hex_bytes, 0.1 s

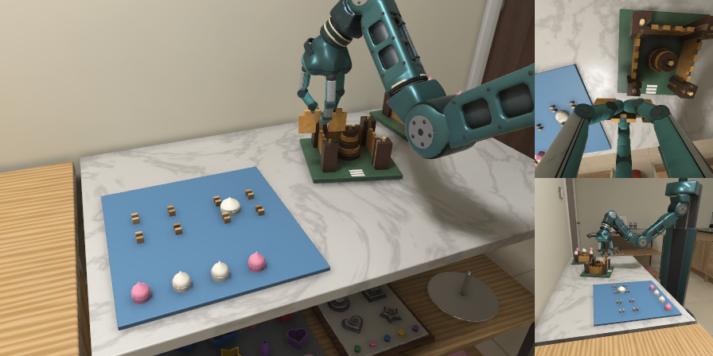R 114 365 855, 0 100 0, 93 1 -37, 4, tips 0 -8 151, 6 4 152, -13 8 152. Base. Camera 514, 0 52 85, 100 0 0

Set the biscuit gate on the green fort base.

8898CF8027FF7FF832FFF800800800800800800800800800800800800
